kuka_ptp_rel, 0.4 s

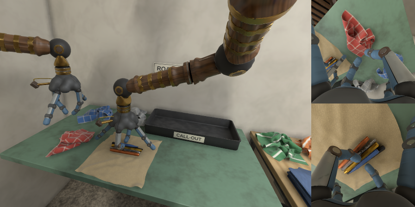R joints 14 66 -113 94 63 -71 86, 525 85 22, 0 0 -100, 100 6 0, 22, tips 0 -21 163, 142 0 161, 0 20 163, -141 0 162. L joints 78 71 -109 122 64 -85 -31, 509 360 158, 0 -1 -100, -18 98 0, 18, tips 0 19 179, 146 0 158, 0 -19 179, -143 0 160. Torso joints 479. Base. Camera -42 -196 485, 90 22 -36, 26 -96 6

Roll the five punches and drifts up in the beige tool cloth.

R: PTP_REL {A1 1.57, A2 3.23, A3 0.82, A4 4.04, A5 2.30, A6 -1.69, A7 -0.80}
R: GRIP(29.8)
R: SET_thumb({thumb_x 0.0, thumb_y -3.9, thumb_z 0.1})
R: SET_middle({middle_x 0.0, middle_y 4.0, middle_z 0.0})
R: SET_ring({ring_x -1.1, ring_y 0.0, ring_z -0.4})
L: GRIP(17.9)
